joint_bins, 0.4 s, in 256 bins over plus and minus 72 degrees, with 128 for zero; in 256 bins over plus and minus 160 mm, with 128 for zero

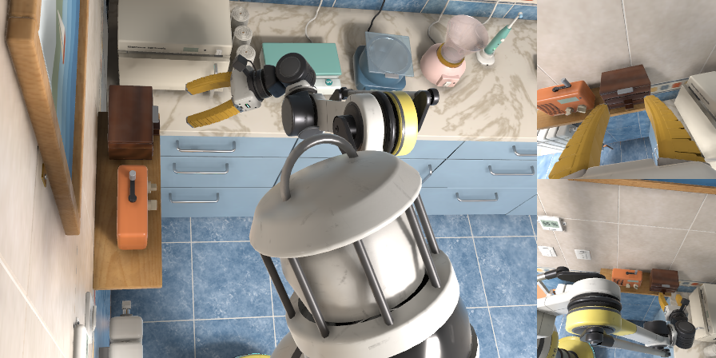R joints -7 65 148 -125 -84 -86, 654 287 134, 1 82 -57, 100 -1 0, 66. Torso joints 491. Camera -75 410 1376, 39 -21 -89, -8 -98 19

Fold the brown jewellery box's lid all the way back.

128 130 127 128 127 128 151 128
